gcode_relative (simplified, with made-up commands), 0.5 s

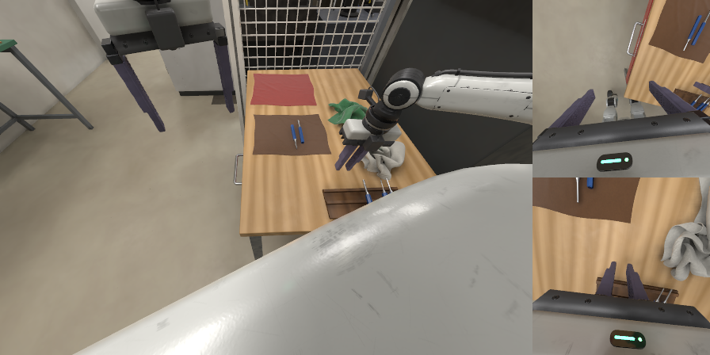R 354 -414 917, 9 5 -99, -40 -91 -8, 25. L 474 -41 1147, 0 0 -100, 0 -100 0, 128. Base. Head -26 54. Camera 135 -32 1360, 52 -25 -81, -44 -90 0

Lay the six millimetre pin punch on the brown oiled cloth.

T1 G91 G1 X-107.8 Y-12.4 Z1.7 A2.9 B-3.5 C-0.5 S24.6
